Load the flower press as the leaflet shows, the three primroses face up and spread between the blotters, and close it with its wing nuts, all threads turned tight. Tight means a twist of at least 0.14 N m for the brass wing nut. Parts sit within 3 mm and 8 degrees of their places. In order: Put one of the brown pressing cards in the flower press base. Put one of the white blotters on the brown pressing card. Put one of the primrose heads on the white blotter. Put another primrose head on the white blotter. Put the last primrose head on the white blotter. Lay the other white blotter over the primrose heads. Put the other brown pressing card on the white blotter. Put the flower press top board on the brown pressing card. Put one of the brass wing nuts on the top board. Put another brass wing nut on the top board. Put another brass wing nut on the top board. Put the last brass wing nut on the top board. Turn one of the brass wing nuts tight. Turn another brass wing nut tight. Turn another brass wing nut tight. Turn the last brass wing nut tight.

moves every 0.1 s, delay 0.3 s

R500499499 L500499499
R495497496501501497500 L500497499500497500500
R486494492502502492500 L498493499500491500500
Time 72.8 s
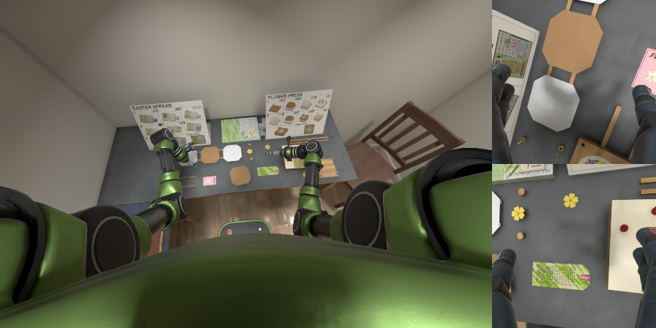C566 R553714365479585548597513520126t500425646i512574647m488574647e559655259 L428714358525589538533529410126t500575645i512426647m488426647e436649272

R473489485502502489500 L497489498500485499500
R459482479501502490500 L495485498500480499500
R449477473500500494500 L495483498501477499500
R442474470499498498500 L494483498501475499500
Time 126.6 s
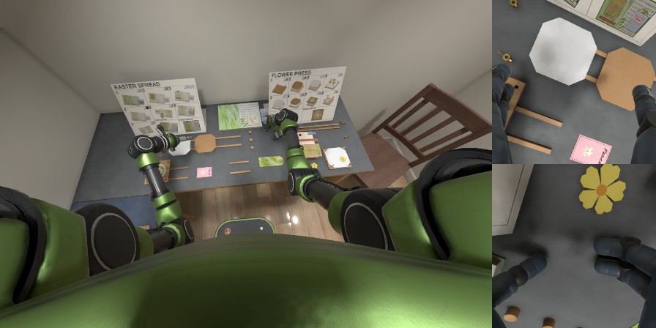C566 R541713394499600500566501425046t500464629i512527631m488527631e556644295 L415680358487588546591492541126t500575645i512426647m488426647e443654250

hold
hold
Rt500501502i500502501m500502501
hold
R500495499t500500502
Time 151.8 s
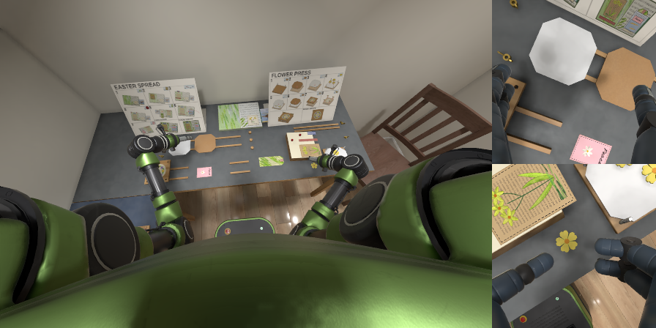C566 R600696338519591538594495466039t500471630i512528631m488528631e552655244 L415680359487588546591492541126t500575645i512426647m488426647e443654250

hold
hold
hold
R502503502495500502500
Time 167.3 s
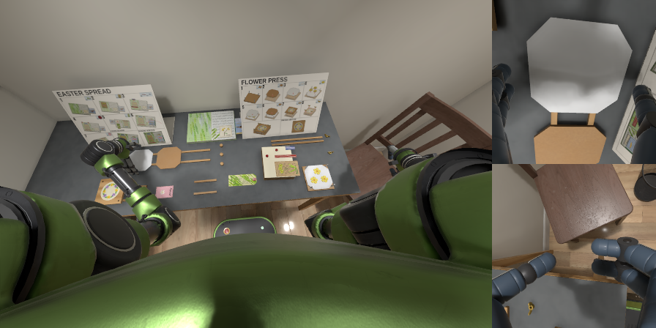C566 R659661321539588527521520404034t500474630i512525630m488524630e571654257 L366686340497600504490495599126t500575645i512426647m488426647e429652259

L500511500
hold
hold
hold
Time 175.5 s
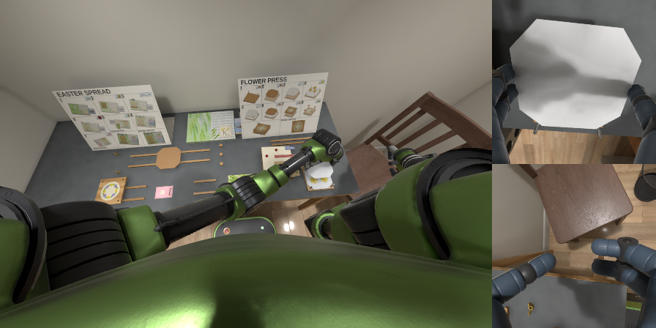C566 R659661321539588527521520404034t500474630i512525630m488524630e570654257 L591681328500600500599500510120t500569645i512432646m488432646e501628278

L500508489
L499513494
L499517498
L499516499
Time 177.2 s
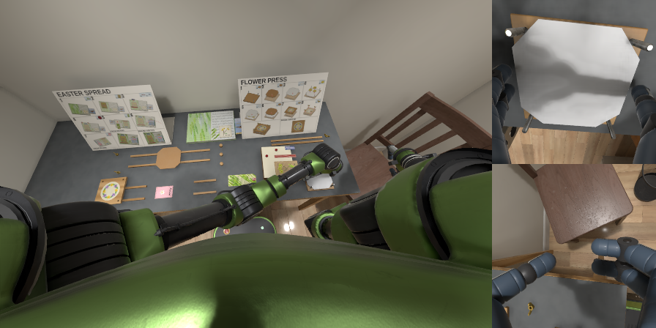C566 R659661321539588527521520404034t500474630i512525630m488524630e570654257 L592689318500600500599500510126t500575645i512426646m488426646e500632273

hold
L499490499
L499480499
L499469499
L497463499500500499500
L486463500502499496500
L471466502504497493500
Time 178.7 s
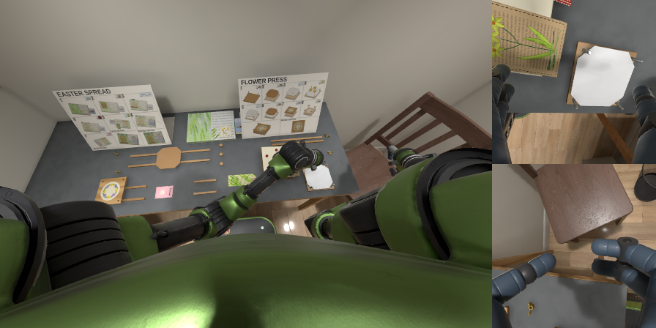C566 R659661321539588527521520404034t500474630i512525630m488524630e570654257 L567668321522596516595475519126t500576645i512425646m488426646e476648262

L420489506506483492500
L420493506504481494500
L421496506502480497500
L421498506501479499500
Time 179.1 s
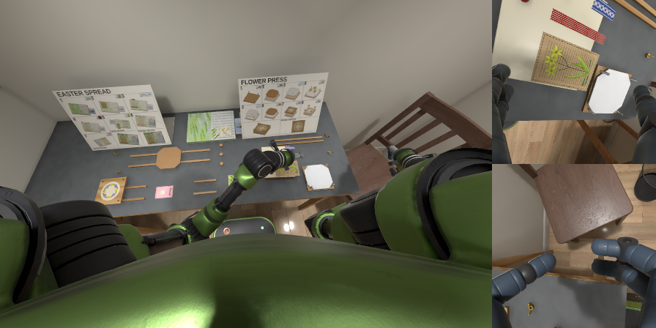C566 R659661321539588527521520404034t500474630i512525630m488524630e571654257 L543662323533590529587459529126t500576645i512425646m488426646e455654249

L421499507500478500500
L421500507499478500500
L421501507499477500500
L420501507499477501500
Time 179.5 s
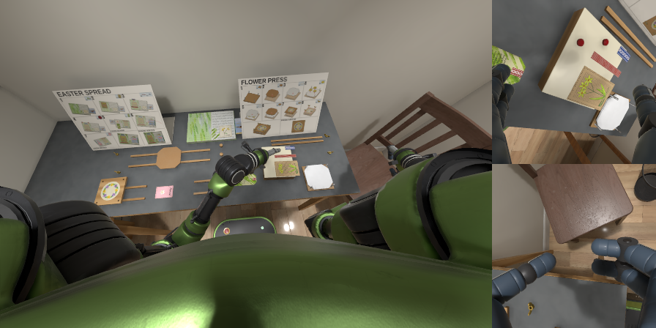C566 R659661322539588527521520404034t500474630i512525630m488524630e571654257 L519661326530588537577455545126t500576645i512425646m488426646e442655236

L420501507499477501500
L420501507499478501500
L421501507499478501500
L421501507499478501500
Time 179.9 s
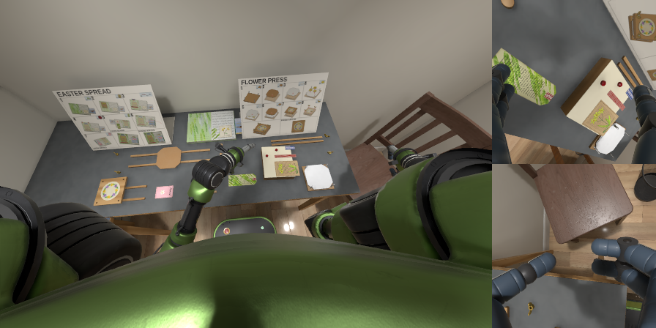C566 R659661322539588527521520404034t500474630i512525630m488524630e571654257 L495661328521588542564455562126t500576645i512425646m488426646e437653223

L421501507499477501500
L420501507499477501500
L420501507499477501500
L420501507499478501500
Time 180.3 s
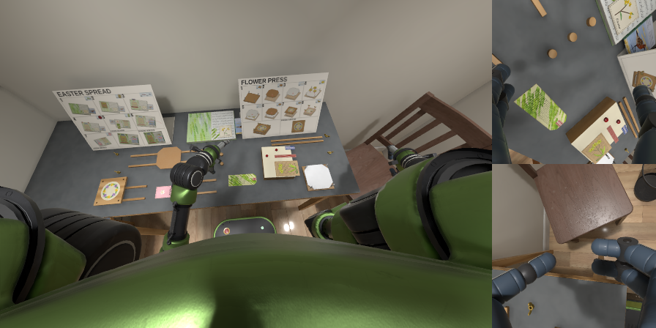C566 R659661322539588527521520404034t500474630i512525630m488524630e571654257 L471661331511589545548456576126t500576645i512425646m488426646e441651214

L420502508499478501500
L420503508499478501500
L420507508499477501500
L422512508500478501500
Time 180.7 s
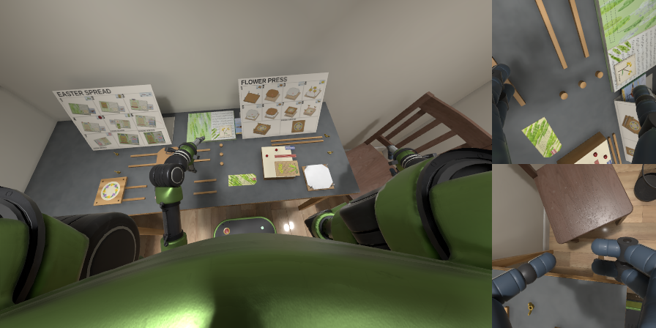C566 R659661322539588527521520404034t500474630i512525630m488524630e571654257 L447661333500589545530457585126t500576645i512425646m488426646e449650213

L428523506500480501500
L436531505501482501500
L451533504501486501500
L464529503502490501500
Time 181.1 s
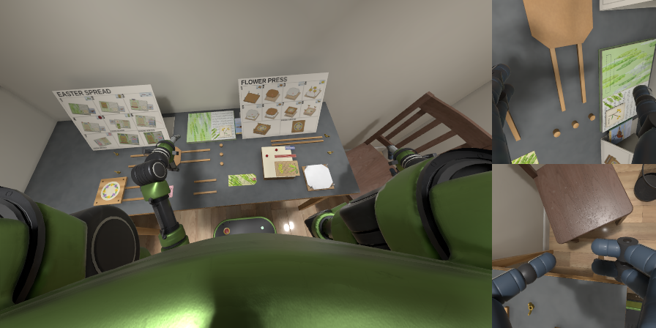C566 R659661322539588527521520404034t500474630i512525630m488524630e571654257 L423663336490590543509458590126t500576645i512425646m488426646e454652220

L479520501501494501500
hold
hold
hold
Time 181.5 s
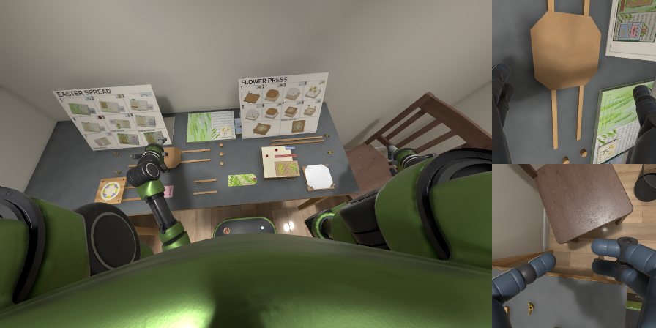C566 R659661322539588527521520404034t500474630i512525630m488524630e571654257 L408672337484589542497456590126t500576645i512425646m488426646e456653224

hold
hold
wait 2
L500501500
hold
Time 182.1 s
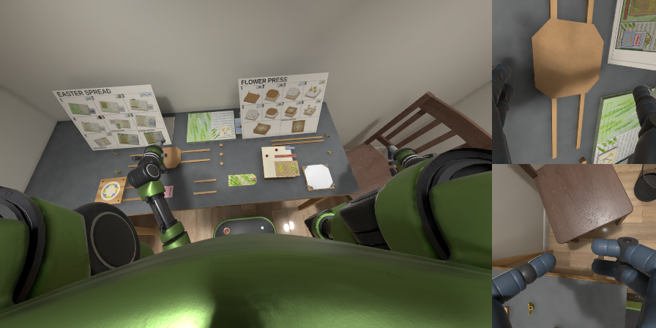C566 R659661322539588527521520404034t500474630i512525630m488524630e571654257 L406674337482589542495456590126t500576645i512425646m488426646e456653224

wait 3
L498504502495500498500
L496509506490500496500
L493515511484500493500
L491518514480500491500
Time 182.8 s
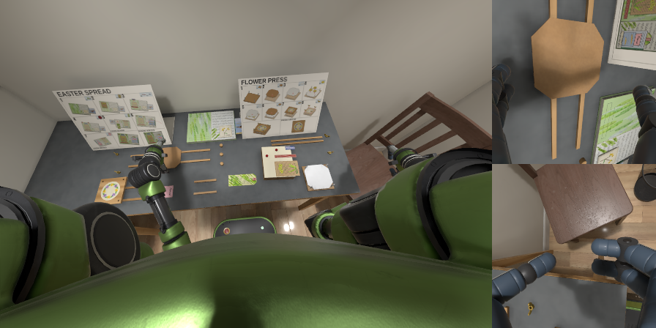C566 R659661322539588527521520404034t500474630i512525630m488524630e571654257 L406674337482589542495456590126t500576645i512425646m488426646e456653224

L490520516478499490500
L491520515477499490500
L492520514479499491500
L493519511482500492500
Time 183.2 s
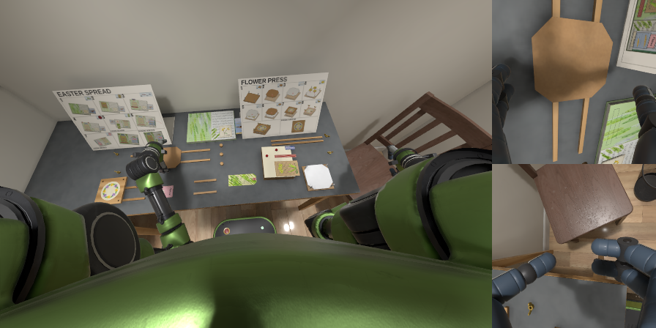C566 R659661322539588527521520404034t500474630i512525630m488524630e571654257 L405678340487595530493469595126t500576645i512425646m488426646e451654233

L495518508487500495500
L497517505492500497500
L498516502
L499514500
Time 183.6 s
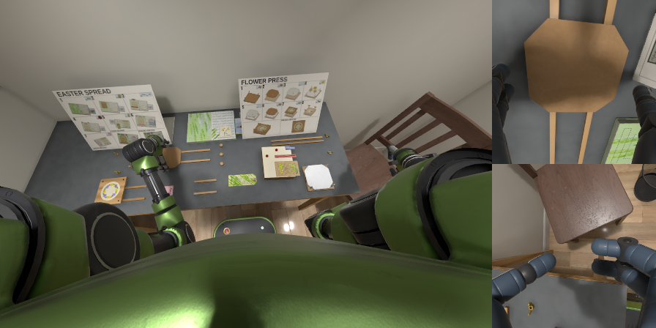C566 R659661321539588527521520404034t500474630i512525630m488524630e571654257 L403685344497600507491492599126t500576645i512425646m488426646e443655248

L499510499
L500506499
hold
hold
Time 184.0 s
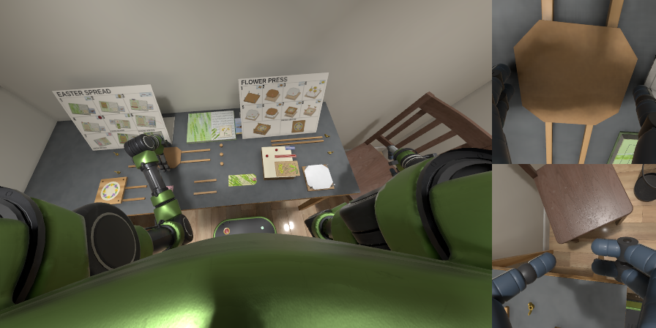C566 R659661321539588527521520404034t500474630i512525630m488524630e571654257 L402690345500600500491500600126t500576645i512425646m488426646e441654252

hold
Lt500494501i500506501m500506501
hold
Lt500494500i500506500m500505500
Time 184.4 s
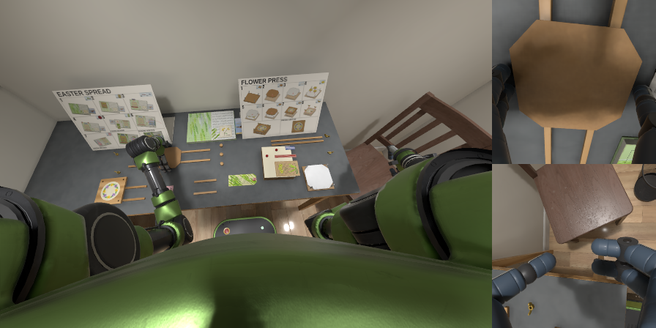C566 R659661321539588527521520404034t500474630i512525630m488524630e571654257 L402692345500600500491500600126t500576645i512425646m488426646e442654252

Lt500499500i500504500
Lt500498501i500501501m500501501
Lt500494503i500503502m500504502
Lt500491503i500505502m500506502
hold
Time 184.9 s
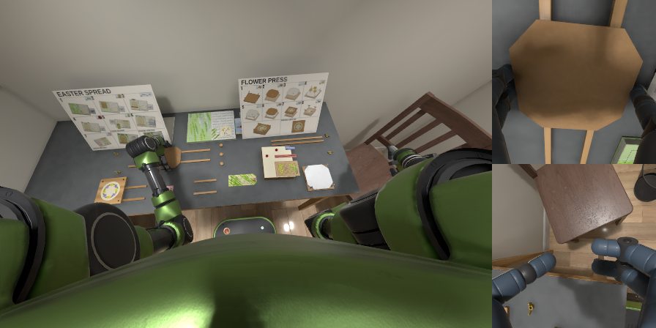C566 R659661321539588527521520404034t500474630i512525630m488524630e571654257 L402692345500600500491500600123t500571645i512432646m488431646e442654252

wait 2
L500490499i500506502m500506502
L502481499
L511473498503503500500
L523471497506507501500
L539472495511511502500
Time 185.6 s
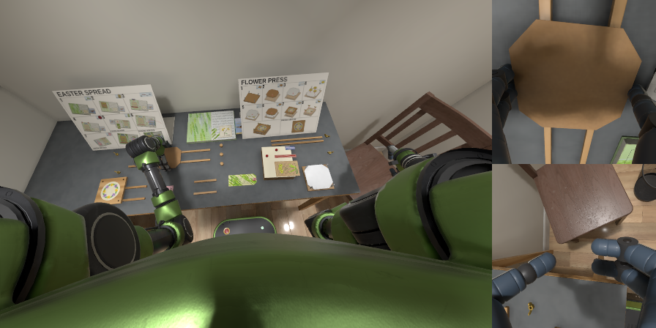C566 R659661321539588527521520404034t500474630i512525630m488524630e571654257 L402692345500600500491500600121t500569646i512431647m488431647e442654252

L552473494514515503500
L560474492517517503500
L564474492518518503500
L565475492518518503500
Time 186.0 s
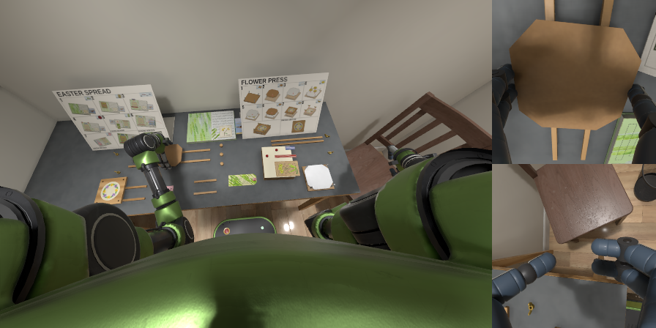C566 R659661321539588527521520404034t500474630i512525630m488524630e571654257 L407683345499600505496494600121t500569646i512431647m488431647e443654249

L566475492517518503500
L568478492516519502500
L570480492515520502500
L572484492512520501500
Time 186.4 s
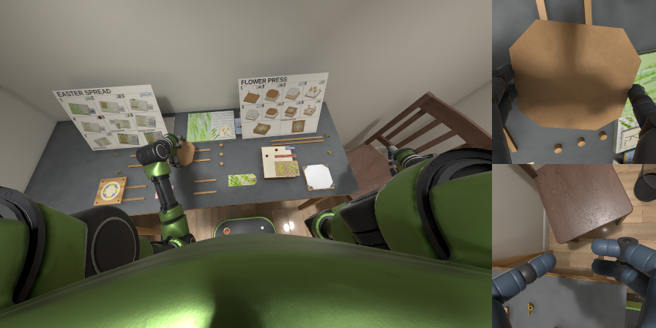C566 R659661321539588527521520404034t500474630i512525630m488524630e571654257 L426675344497597524515477596121t500569646i512431647m488431647e448655236

L573487492510520500500
L574491492507520500500
L574494493505520499500
L574497493504520499500
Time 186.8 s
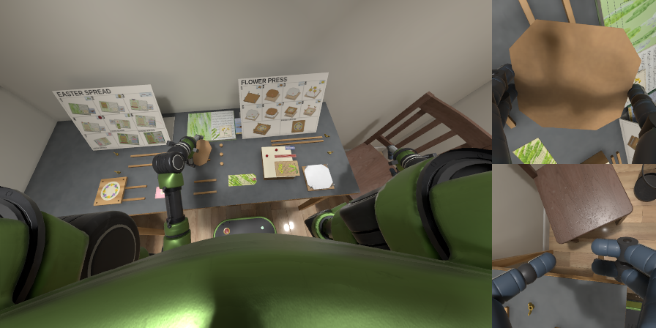C566 R659661322539588527521520404034t500474630i512525630m488524630e571654257 L448669342501592539534463586121t500569646i512431647m488431647e448653224

L574499494503520499500
L575500494502520499500
L575500494501520499500
L575500494501520499500
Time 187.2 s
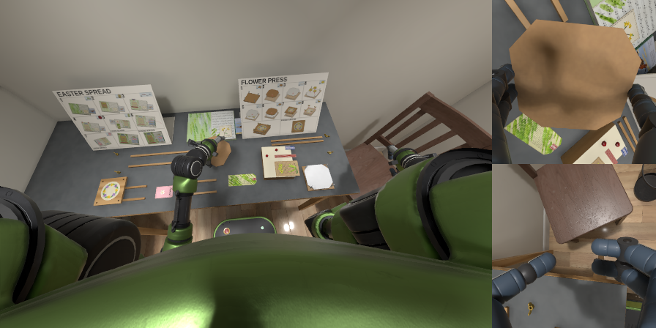C566 R659661322539588527521520404034t500474630i512525630m488524630e571654257 L471666340509589544552458575121t500569646i512431647m488431647e444653222

L575500493501520499500
L575500493501520499500
L575499494501520499500
L575500494501520500500
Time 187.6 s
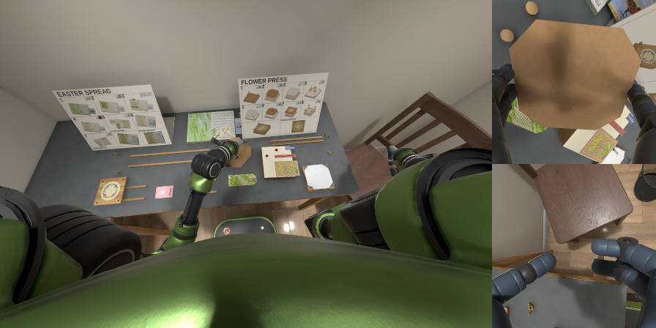C566 R659661322539588527521520404034t500474630i512525630m488524630e571654257 L494666338518588543566456561121t500569646i512431647m488431647e441654228

L575500494501520500500
L575502494499519502500
L576504494497518503500
L576506495495516506500
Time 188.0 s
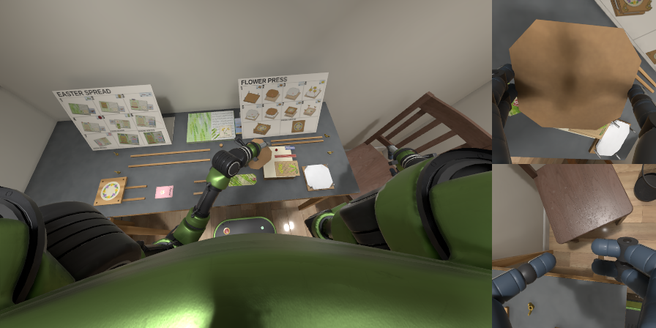C566 R659661322539588527521520404034t500474630i512525630m488524630e571654257 L518666336527588540577456546121t500569646i512431647m488431647e445655238

L575509495493515509500
L575512495491514511500
L574514495489513514500
L574516495487512516500
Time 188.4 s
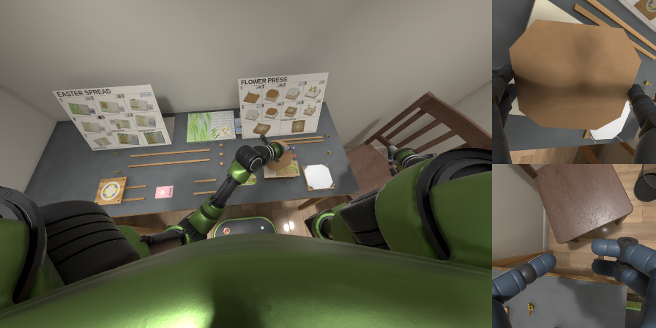C566 R659661322539588527521520404034t500474630i512525630m488524630e571654257 L541668335531589533586459531121t500569646i512431647m488431647e455654250

L574516495486511517500
L571516495487511517500
L566515495488510516500
L554512495490508513500
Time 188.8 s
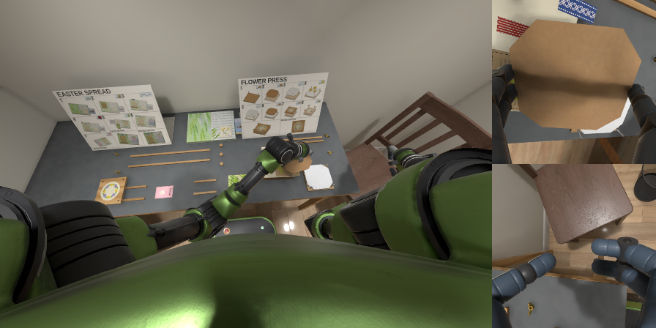C566 R659661321539588527521520404034t500474630i512525630m488524630e570654257 L564672333521596519594475521121t500569646i512431647m488431647e473648264

L540509496492506509500
L523504497
L511502498498502502500
hold
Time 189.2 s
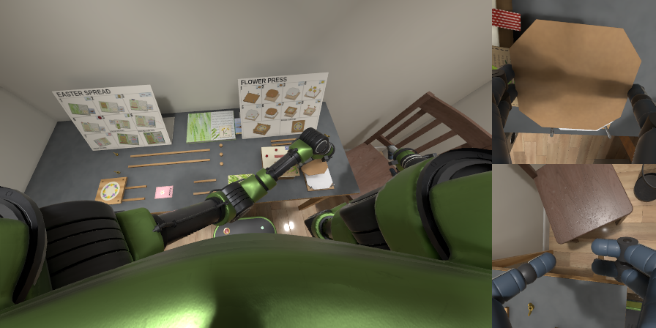C566 R659661321539588527521520404034t500474630i512525630m488524630e570654257 L585678332505600504599495513121t500569646i512431647m488431647e495633276

hold
L499499499
hold
L499499498
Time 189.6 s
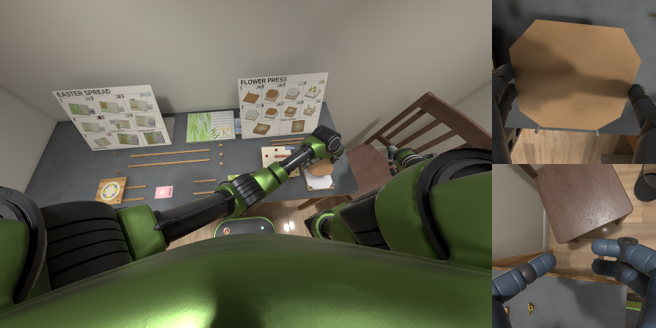C566 R659661321539588527521520404034t500474630i512525630m488524630e570654257 L591679331500600500600500510121t500569646i512431647m488431647e502626280

L500499492
L500499484
L501500477
L501500473
L502500472
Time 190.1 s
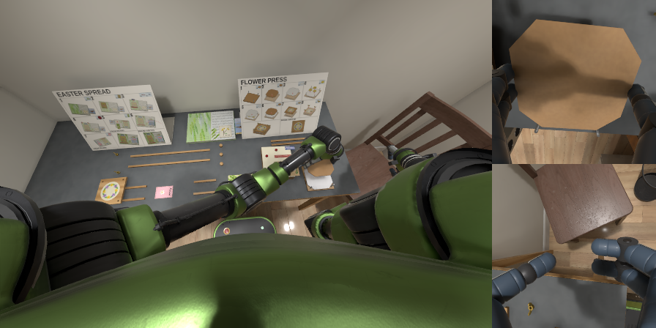C566 R659661321539588527521520404034t500474630i512525630m488524630e570654257 L591679330500600500600500510121t500569646i512431647m488431647e502626279

L501501474
L501504479t500494502m500507502
L501506487
L500509493
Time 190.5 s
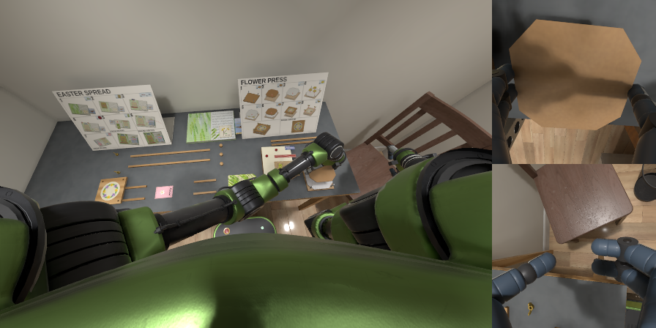C566 R659661321539588527521520404034t500474630i512525630m488524630e570654257 L591680323500600500600500510121t500569646i512431647m488431647e501630276

L500510497
L499514498
L499516499
L499516499
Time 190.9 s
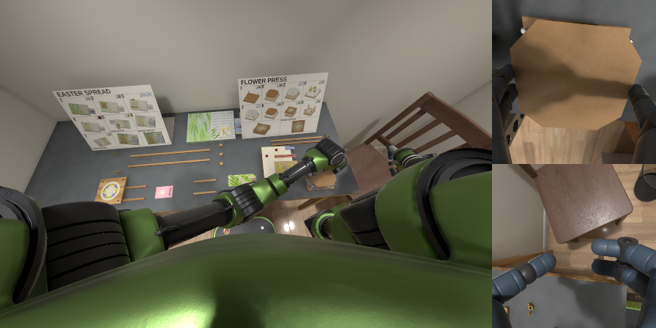C566 R659661321539588527521520404034t500474630i512525630m488524630e570654257 L592682319500600500600500510121t500570646i512432648m488432647e500632273

L499512499
L499507499
L499503499t500495501i500504501m500505501
Lt500498500i500501500m500502500
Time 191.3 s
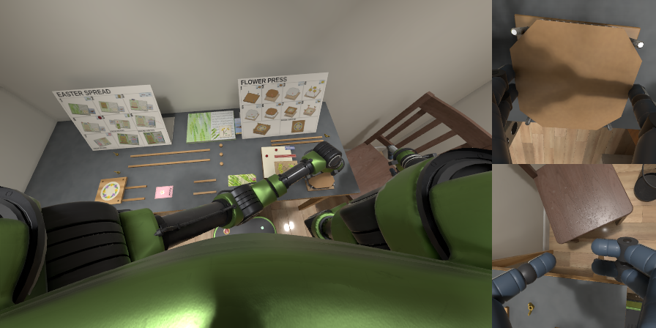C566 R659661321539588527521520404034t500474630i512525630m488524630e570654257 L592687318500600500600500510121t500570646i512432648m488432647e500632273

Lt500501500i500499500m500499500
Lt500502500i500498500m500498500
Lt500502501i500498501m500497501
hold
